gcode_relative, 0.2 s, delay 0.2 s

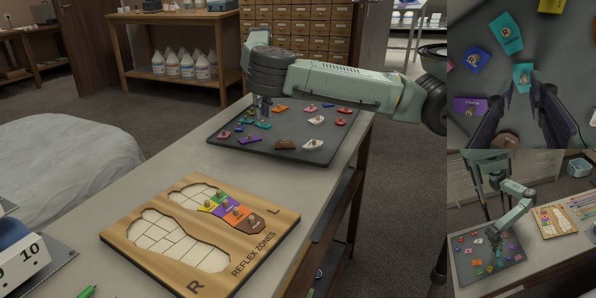R 714 -218 58, 0 0 -100, -53 -85 0, 24. Base. Camera 313 778 503, 43 -77 -47, -89 -46 -7

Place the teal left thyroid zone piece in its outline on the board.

G91 G1 X0.6 Y-0.1 Z0.2
